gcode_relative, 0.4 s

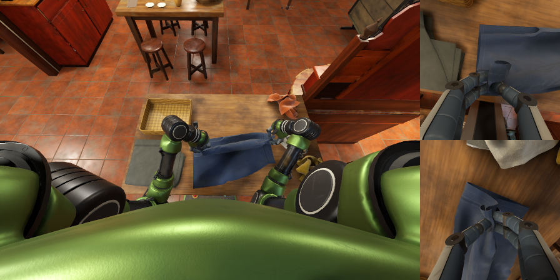R 413 -336 906, 0 0 -100, -86 -50 0, 0, tips 0 -5 145, 12 11 146, -12 11 146. L 331 48 966, 0 0 -100, 9 -100 0, 0, tips 0 7 144, 12 -7 146, -12 -5 146. Base. Head 0 66. Camera 92 -1 1608, 41 0 -91, 0 -100 0

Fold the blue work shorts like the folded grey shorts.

T1 G91 G1 X-27.1 Y-0.1 Z-15.8
T2 G91 G1 X-49.1 Y0.2 Z-30.3 A0.3 B0.3 C-4.6 S0.0
